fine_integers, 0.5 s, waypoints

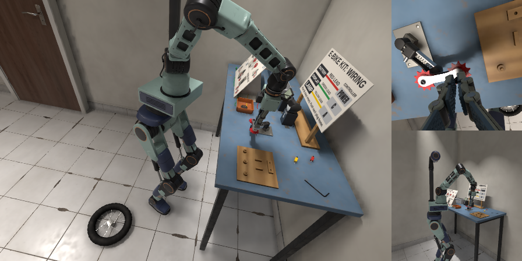R 447 63 125, -5 15 -99, 34 -93 -15, 6. Base. Camera 494 -709 662, -31 68 -66, 86 50 11
44725,6259,12528,-29430,-5209,339,630,0,0,0

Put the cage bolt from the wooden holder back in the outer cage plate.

44666,6467,11348,-29441,-5200,337,0,-6,6,1
